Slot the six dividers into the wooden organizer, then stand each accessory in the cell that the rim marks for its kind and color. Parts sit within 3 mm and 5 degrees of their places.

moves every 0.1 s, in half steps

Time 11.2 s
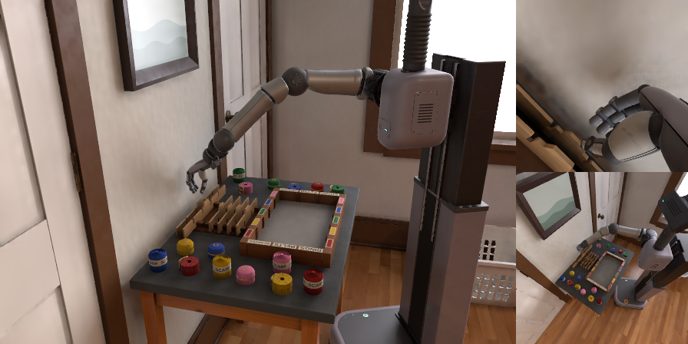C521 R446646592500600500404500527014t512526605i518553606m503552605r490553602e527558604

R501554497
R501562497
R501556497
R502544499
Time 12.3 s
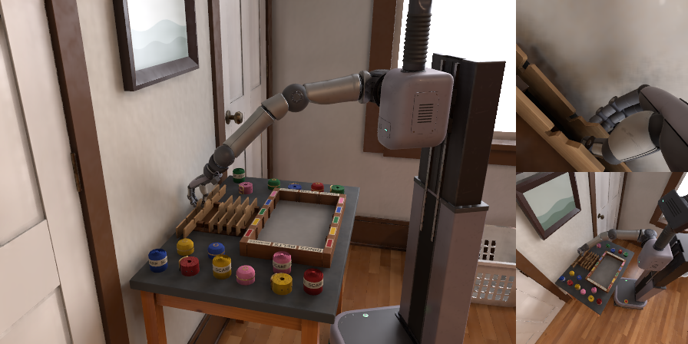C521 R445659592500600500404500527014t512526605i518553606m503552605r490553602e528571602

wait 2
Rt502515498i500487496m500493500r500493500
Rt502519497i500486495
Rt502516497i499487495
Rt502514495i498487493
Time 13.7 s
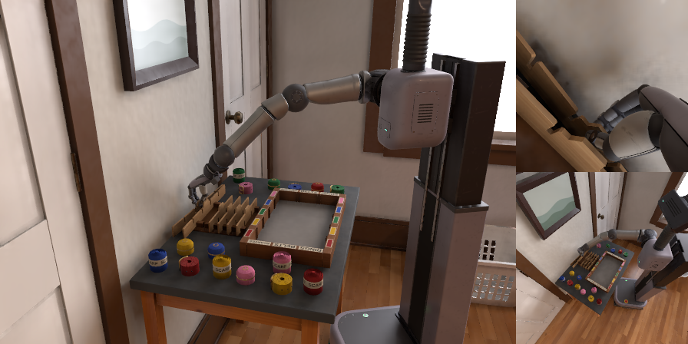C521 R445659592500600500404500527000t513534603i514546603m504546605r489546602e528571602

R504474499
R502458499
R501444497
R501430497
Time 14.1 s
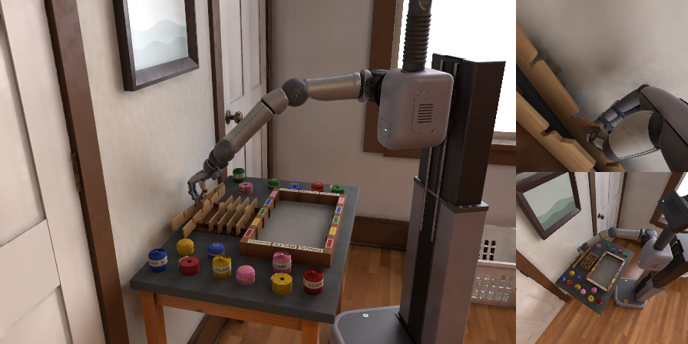C521 R445653592500600500404500527000t513534603i514546603m504546605r489546603e527566602

R502422499
R502428499
R504440499
R503462497
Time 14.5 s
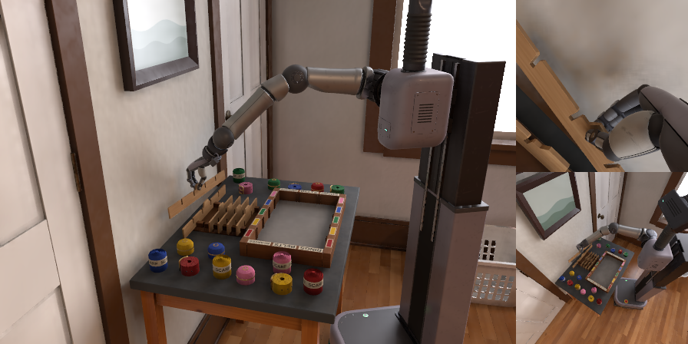C521 R445642592500600500404500527000t513535602i514547603m504546605r489546603e528556603

hold
R502492499
hold
hold
hold
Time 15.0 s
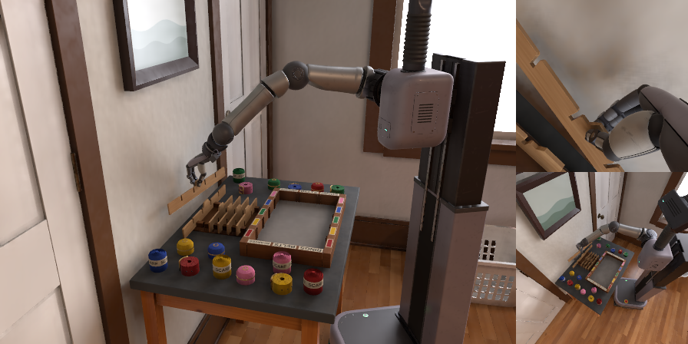C521 R445640592500600500404500527000t513535602i514547603m504546605r489546603e528554604

R520496491e504480501
R544498480501498502500
R577496467501494504500
R604496459e535414412
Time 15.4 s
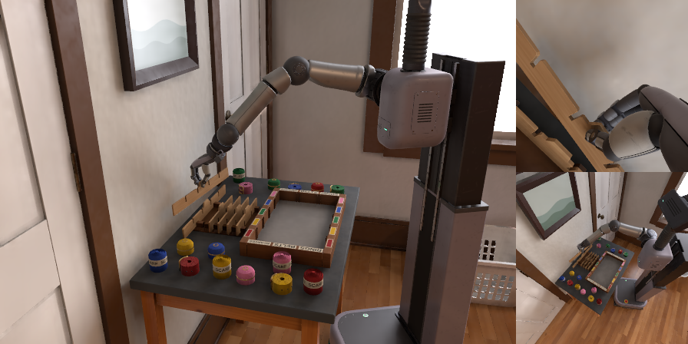C521 R451640589499600500403499526000t513535602i514547603m504546605r489546603e529548601

R625496458503494503500e541414416
R636498459503496501500e538424451
R637500456503494501500
R638500452501492504500
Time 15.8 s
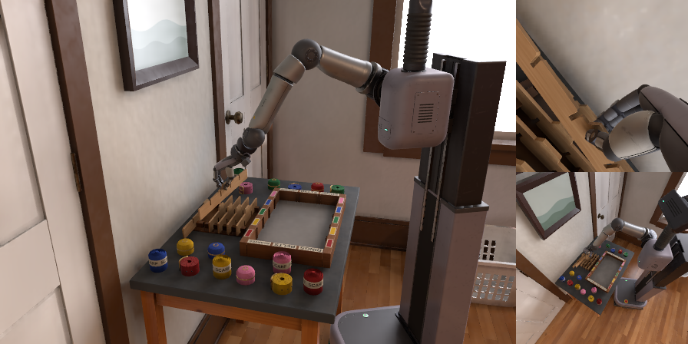C521 R471640582498600502403497523000t513535602i514547603m504546605r489546603e535535591

R637498448501492504500
R636496446501492504500
R637498448503492503500
R635500449503492503500e510486492
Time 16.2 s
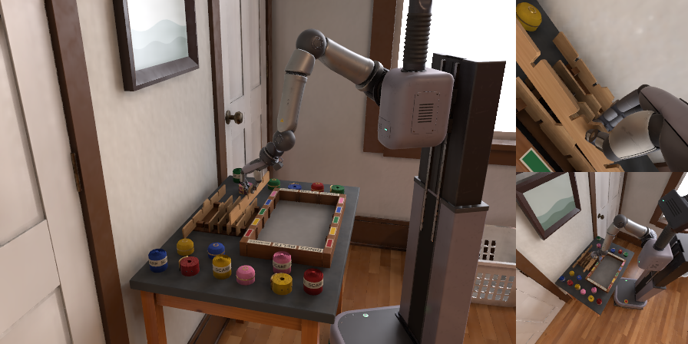C521 R493640574495600503402495518000t513535602i514547603m504546605r489546603e538529591

R633504451503492503500e504500488
R626510454e492518494
R603518462501494502500e487528492
R577520471e482536498
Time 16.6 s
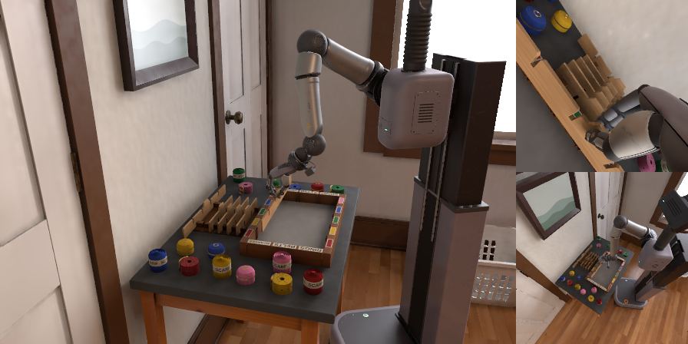C521 R513641567493600505401492515000t513535602i514547603m504546605r489546603e538530589

R545516482500498500500e485528501
hold
hold
hold
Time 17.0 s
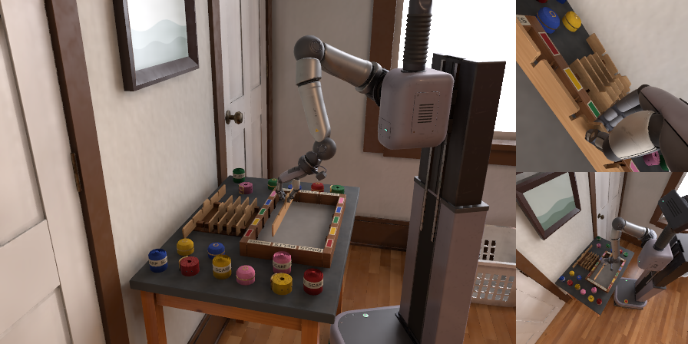C521 R519643565493600504401492514000t513535602i514547603m504546605r489546603e536534589

R502500499
hold
R502500499
R501502497503498501500
R501506496503498503500
R501512496
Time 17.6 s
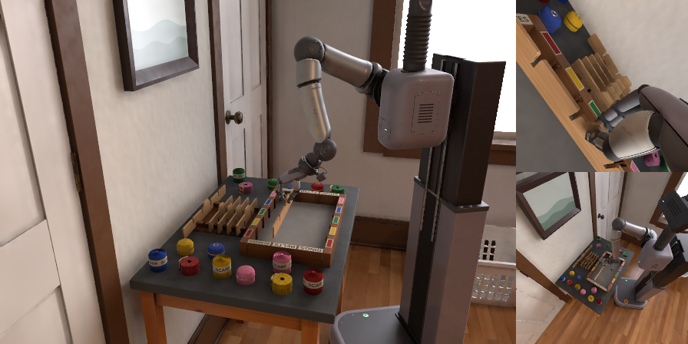C521 R519644564492600505401492513000t513535602i514547603m504546605r489546603e536534589

R501516497
R501522497503500501500e489526498
R501526497504500499500e485532505
R499528498506500498500e484536508
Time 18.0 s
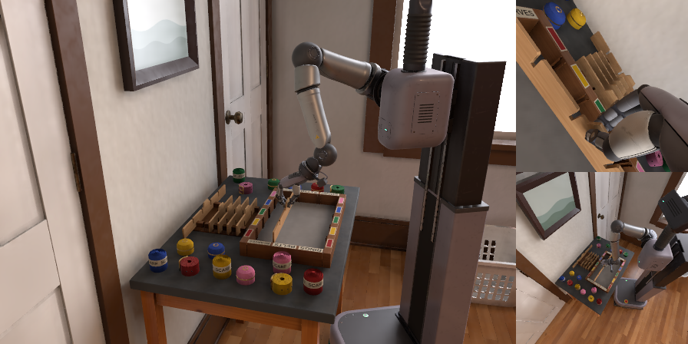C521 R519648564492599507401491513000t513535602i514547603m504546605r489546603e535538588

R499522496e487530505
R498512494e492520503
R499506492
R501504496498500501500
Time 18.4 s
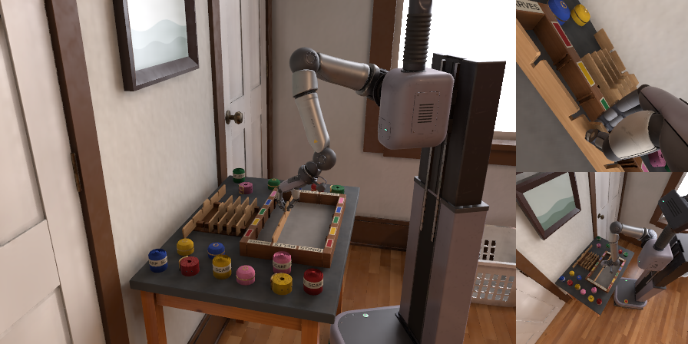C521 R518650563493599508401492513000t513535602i514547603m504546605r489546603e533542588

R501506497496500501500
R502510499492500503500
R503512501492500503500
hold
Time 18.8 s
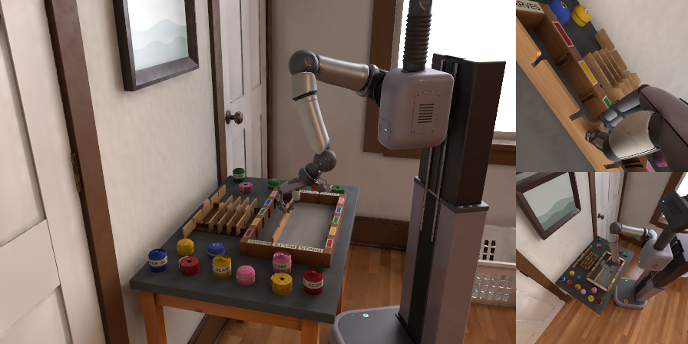C521 R518652563491600505401491513000t513535602i514547603m504546605r489546603e532544589

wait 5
R499500498
hold
hold
R499500498
hold
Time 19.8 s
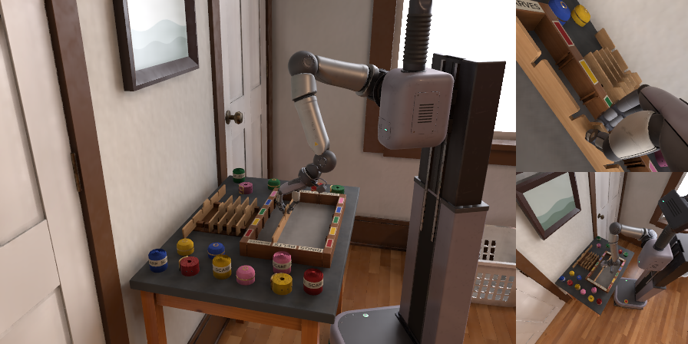C521 R518653564491600504401491513000t513535602i514547603m504546605r489546603e532545589

hold
R500504500496500501500
R501510502492500503500e490520520
R501510504492500503500e487524530
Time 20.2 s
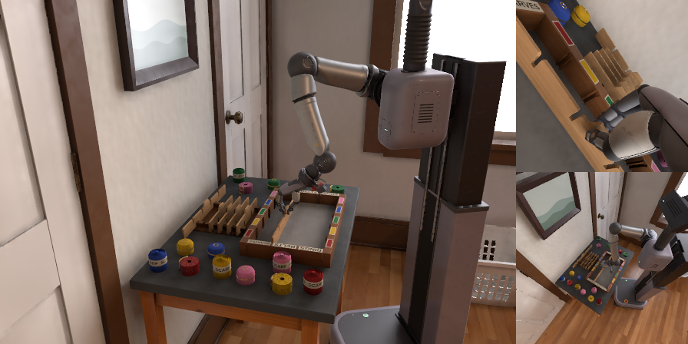C521 R518654564491600502401490513000t513535602i514547603m504546605r489546603e531546590

R502508506e488520532
R503506503500500500500
R503508501506500498500
R502512499508500497500
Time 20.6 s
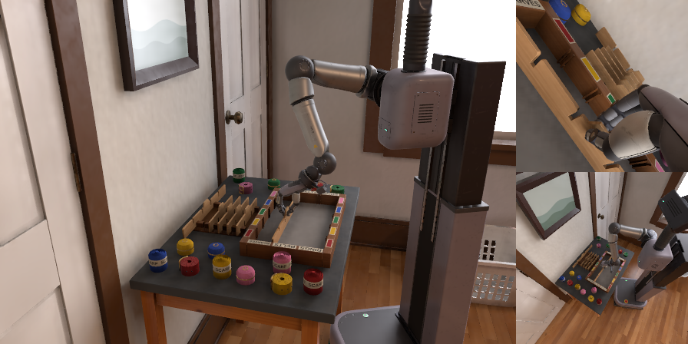C521 R518655564491600502401491513000t514535602i514547603m504546605r489546603e530548594

R501514497508500497500
R501512497
R499510498501500502500
R499510498
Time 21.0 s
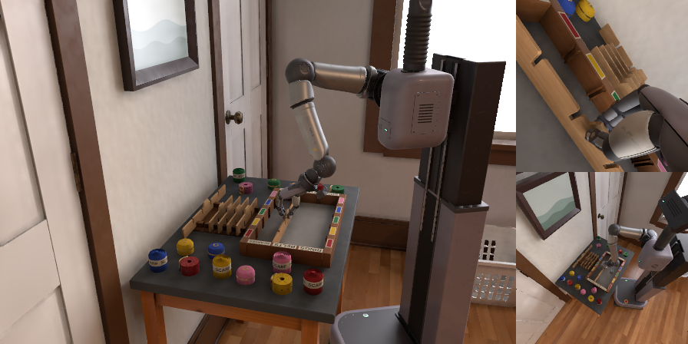C521 R518657564491600504401491513000t514535602i514547603m504546605r489546603e530550592

R500510500
R500510500
Rm499499500
R500508500499500498500
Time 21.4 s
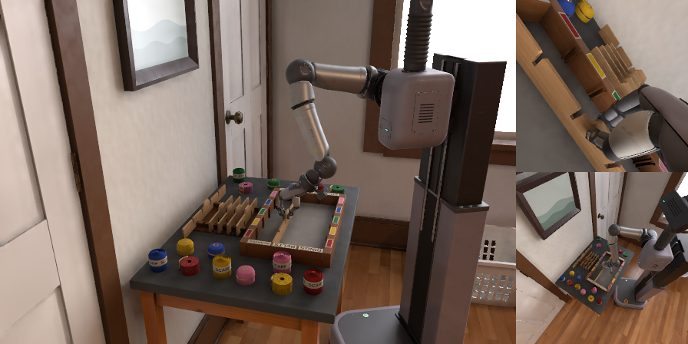C521 R519657564490599504401490513000t514536602i514548603m503547606r489546603e530551592

Rm499498500r500500499
Rt503520489i503485493m500496499
Rm501494497r501500499
Rt501510496i501492497m501497499
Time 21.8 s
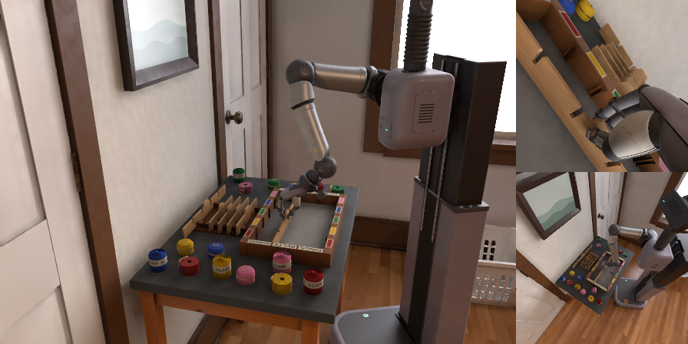C521 R519658564491600504401490513000t515537601i518549604m503547606r490547602e530551592

R497504497t499500500i496499500m500501500r500500501
R497502497t499498500i496501500m500502500r499501501
R497500499t499498500i498502500m499503500r499503500
R500488500i499502500m500503500r500503500
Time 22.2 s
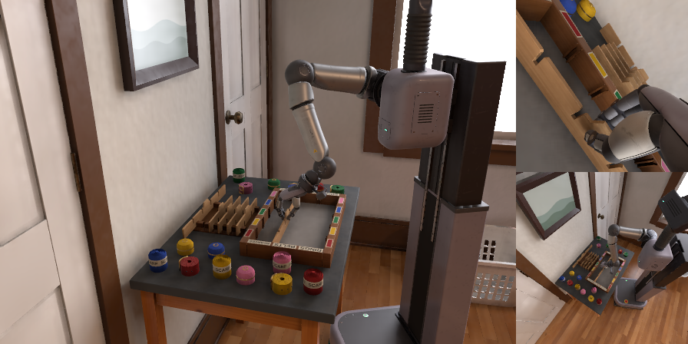C521 R518658564491600504401491513004t514533602i514550604m502549606r489548602e530551592

R500474500
R500454500i500499500
R499432498i500496499
R493416505499496496500t500501499
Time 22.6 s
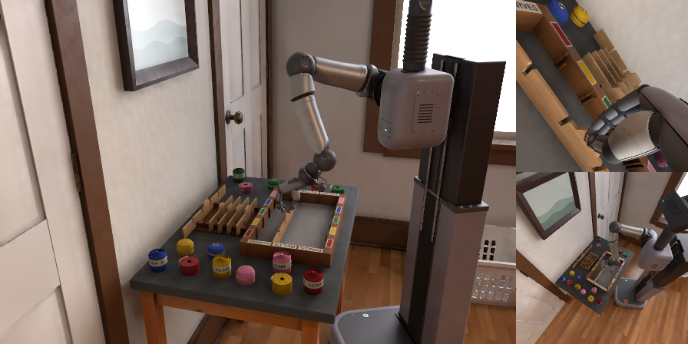C521 R518650564491600504401491513004t513533602i514549604m503551606r489550603e531546593

R478408516497488491500t500499500i501498500m500502500r500502500
R472414523495482485500t500496501i502502501m500503499r500504500
R472428523495480485500t499494502i502504501m500502499
R480450515496486489500i502504501r500502500
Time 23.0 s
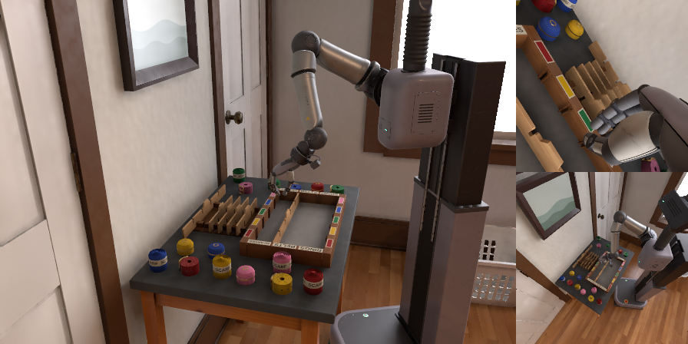C521 R514637567498600501400498504010t513529603i515550604m503553605r489553603e535531604

Rt499496502i502503501m501500500
R494488502
hold
Rm500499500
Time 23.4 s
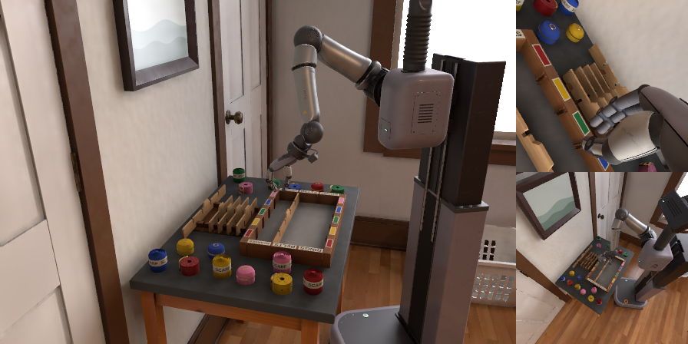C521 R513635568500600500400500502014t512526605i517552605m504553606r489553603e537528608

hold
R498500501
R482502504500502500500
R462506511500504500500
R429512522500508500500
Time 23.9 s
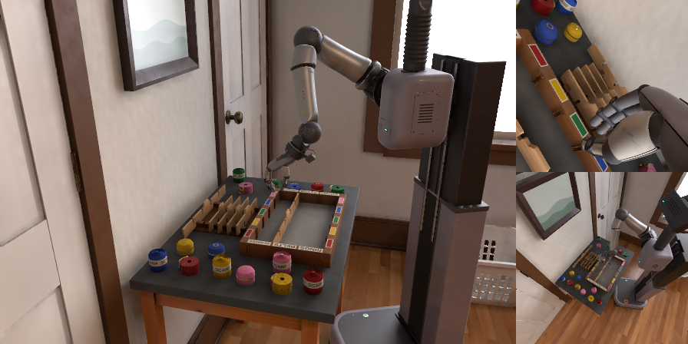C521 R511635569500600500400500503014t512526605i517552605m503552605r489553603e537528608

R403516532500512500500
R383520536500514500500
R374520540500516500500
R372520540500516500500
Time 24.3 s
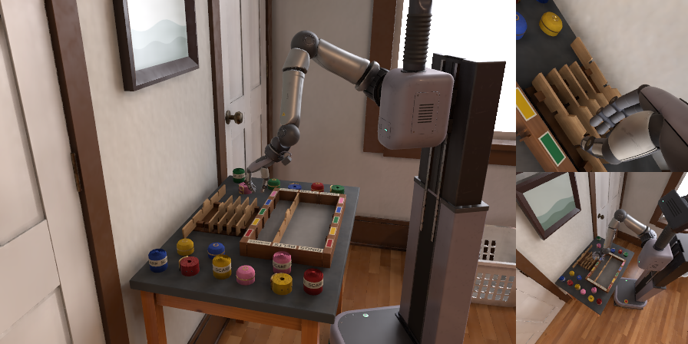C521 R493639574501600500401501510014t512526605i517552605m503552605r489553603e535532610

R370520541501516502500
R370520541501516502500
R372520540501516502500
R373520538501514502500
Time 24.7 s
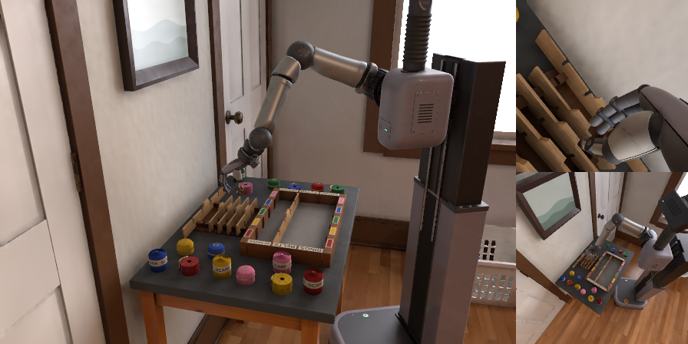C521 R472642581501600500402501519014t512526605i517552605m503552605r489553603e531540608

R377518536501514502500
R399514531501512502500
R423510523
R456504513501506502500
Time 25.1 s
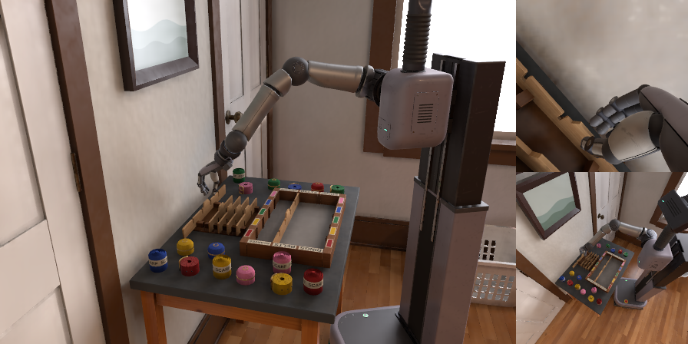C521 R454645587501600500403501526014t512526605i517552605m503552605r489553603e528552606

R479500507
hold
hold
hold
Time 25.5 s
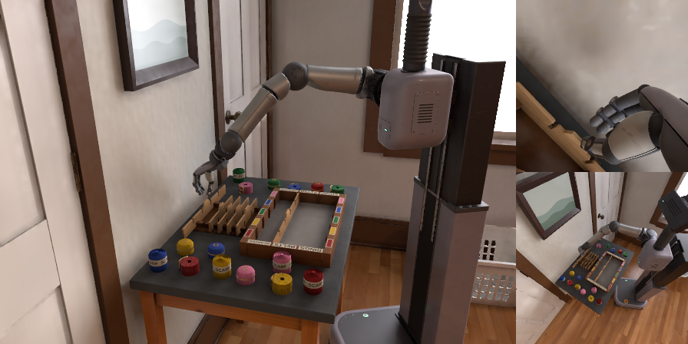C521 R451646588500600500404500528014t512526605i517552605m503552605r489553603e528555606

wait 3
R504496499
hold
hold
R503498497
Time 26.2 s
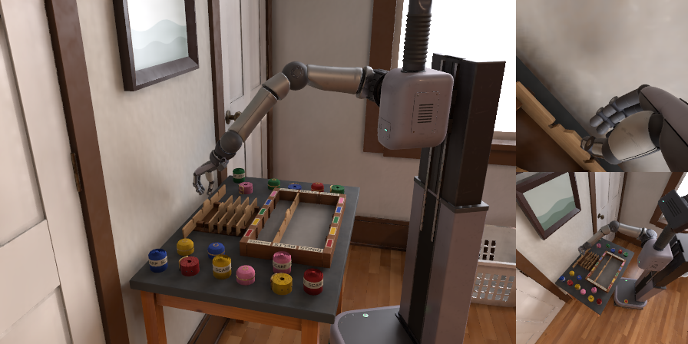C521 R452646588500600500404500528014t512526605i517552605m503552605r489553603e528554606

hold
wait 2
R500514500498500501500
R497532499498502501500
R499550498
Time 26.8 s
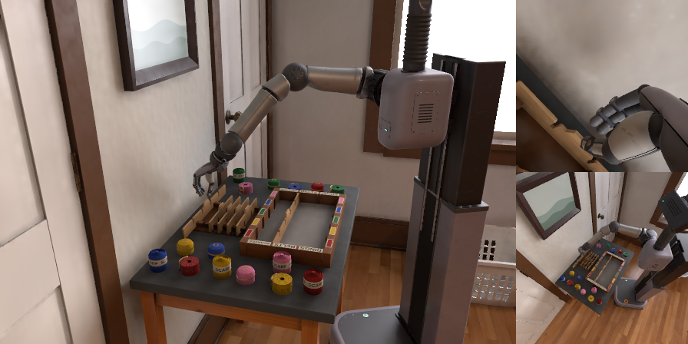C521 R451648588500600500404500528014t512526605i517552605m503552605r489553603e528556606

R501558497
R501552497
R501540497
R502524499
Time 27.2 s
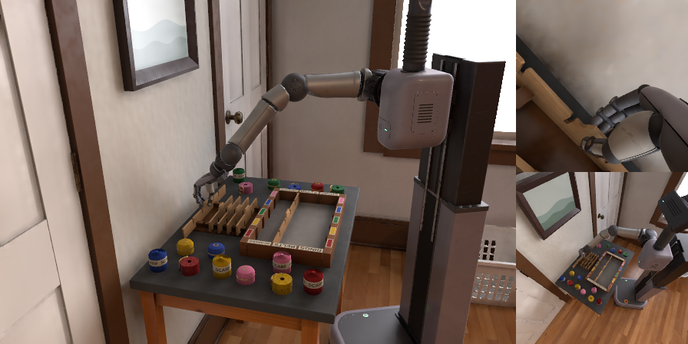C521 R451656587500600500404500528014t512526605i517552605m503552605r489553603e527564603

hold
hold
hold
hold
Rt502512498i500486495m500493500r500493500
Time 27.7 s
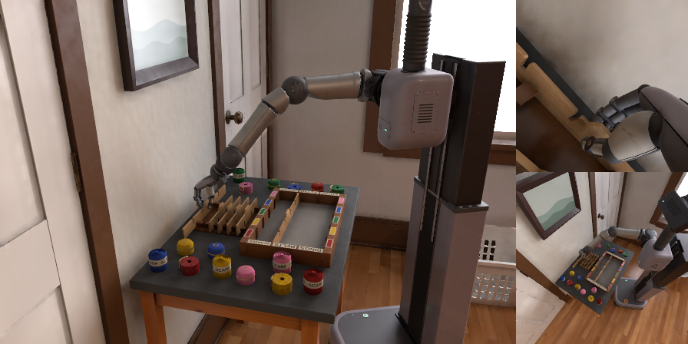C521 R451658587500600500404500528014t512526605i517552605m503552605r489553603e527565603

hold
Ri500487495
Rt501511497i499487493
Rt502516495i499487493
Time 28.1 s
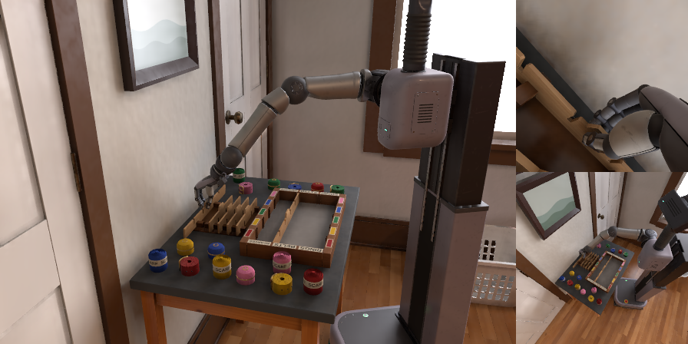C521 R451658587500600500404500528001t513531605i518544603m503546606r489547603e527565603

Rm500499499
Ri499487493
hold
hold
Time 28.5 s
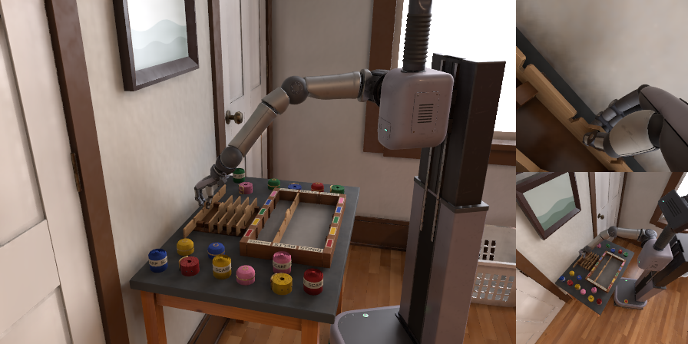C521 R451658587500600500404500528001t513532605i517544602m503546605r489547603e527565603

hold
R501484497
R501466497
R501440497
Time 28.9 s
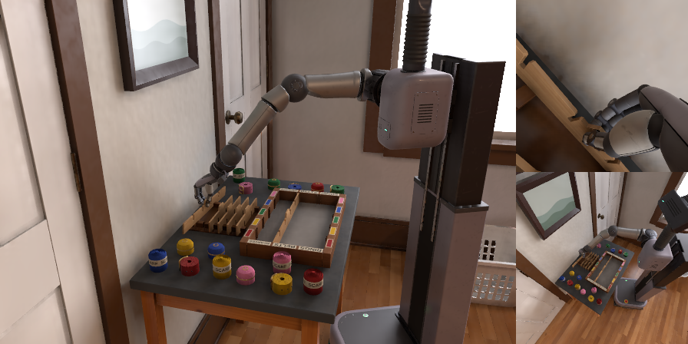C521 R451655587500600500404500528001t513532605i517544602m503546605r489547603e527563603

R502420499
R502414499e506434523
R502422499
R504448499
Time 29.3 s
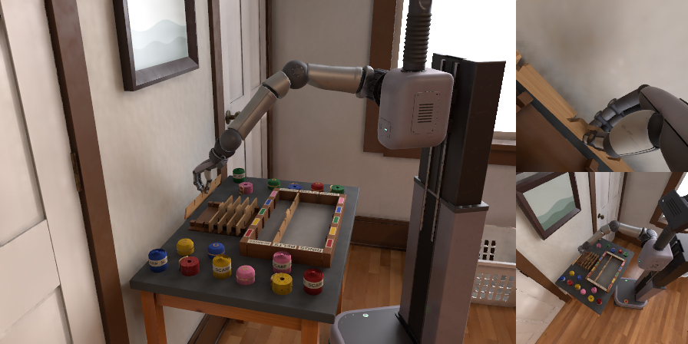C521 R451643587500600499404500529001t513531605i517543602m503546605r489547603e528553606

hold
hold
hold
hold
R512484492
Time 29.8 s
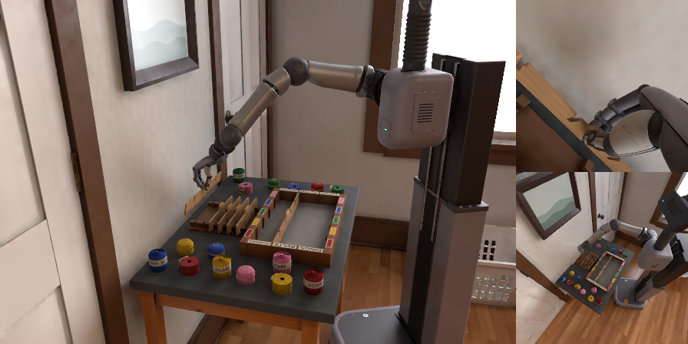C521 R451641587500600500404500528001t513531605i517543602m503546605r489547603e528551607

R527472480
R559472456500502500500
R588482436500504500500
R611492423502504499500e523438452
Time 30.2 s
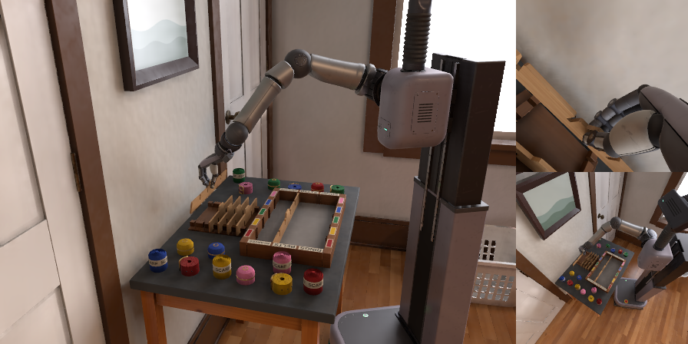C521 R458637582500600499404500529001t513531605i517543602m503546605r489547603e530543604

R623496421502504499500e525444451
R629498427503504497500
R634498436502504495500
R638498448503504490500
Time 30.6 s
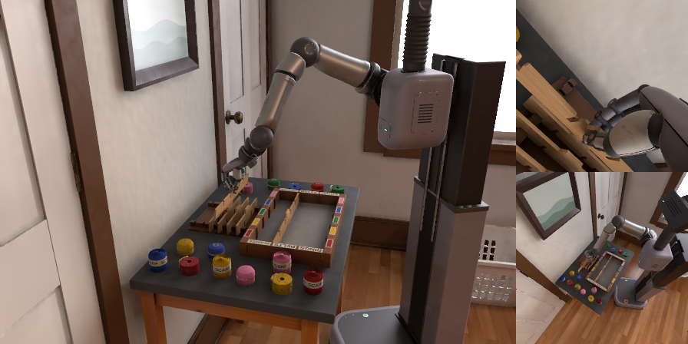C521 R479637570501600501405501531001t513531605i517543602m503546605r489547603e534534596

R642498459504504488500
R644498469504504486500e527464474
R646498475505504485500e524468477
R646498476505502485500e524472477
